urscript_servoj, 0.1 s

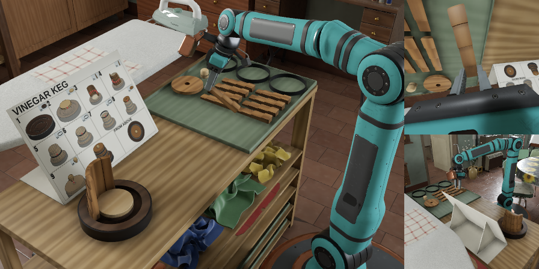R joints 16 -5 108 19 69 -41, 629 -96 147, 24 24 -94, -34 93 15, 25. Camera -172 965 938, 49 -63 -60, -79 -62 0
servoj([0.2817, -0.0930, 1.8860, 0.3233, 1.1963, -0.7081])
rq_move(196)

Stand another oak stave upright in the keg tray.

servoj([0.3125, -0.1245, 1.9238, 0.5234, 1.1049, -0.9086])
rq_move(222)
